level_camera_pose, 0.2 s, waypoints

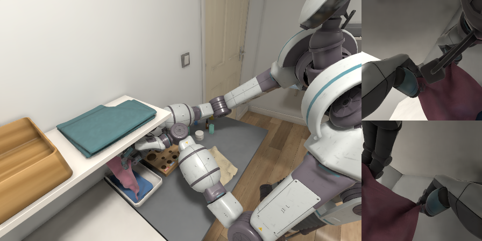R -416 534 574, -68 63 -38, -55 -78 -30, 0, tips 18 48 154, 30 59 154, 5 60 154. L -272 538 485, -65 66 -37, 58 75 33, 0, tips 22 -52 150, 29 -69 153, 6 -68 152. Base. Camera 755, -5 57 82, 100 9 0
R396634393432563462445422470000t500500500i500500500m500500500 L432635371435566463558575533000t500500500i500500500m500500500 B500500500

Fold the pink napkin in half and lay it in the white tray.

R396634393433563462444423470000t504520494i499490496m500495498 L432635371435567463558575533000t501492497i500508497m500500501
